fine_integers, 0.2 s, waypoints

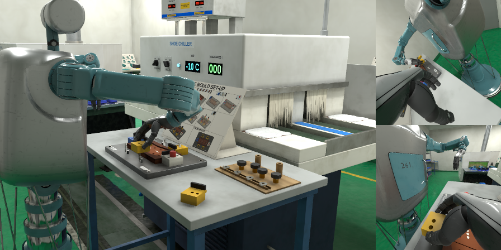R 315 -157 87, -66 0 -75, -1 100 1, 47, tips 15 15 124, 21 77 125, 4 78 125. L 316 321 153, 0 0 -100, 18 98 0, 68, tips 15 -5 125, 21 -88 125, 4 -88 125. Base. Camera -230 -1279 442, 54 81 -23, 83 -55 1
31490,-15734,8660,148,-24142,-87,4719,1471,1548,12421,2065,7742,12544,374,7791,12508,31557,32130,15288,2810,31271,-10,6843,1514,-473,12454,2133,-8827,12526,406,-8805,12504,0,0,0

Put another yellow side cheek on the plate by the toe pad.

31492,-15733,7759,135,-24153,-92,3229,1579,2940,12226,2041,6920,12442,396,7302,12402,31552,32107,15316,2810,31268,-10,6816,1520,-419,12455,2126,-8850,12535,413,-8791,12503,12,7,3
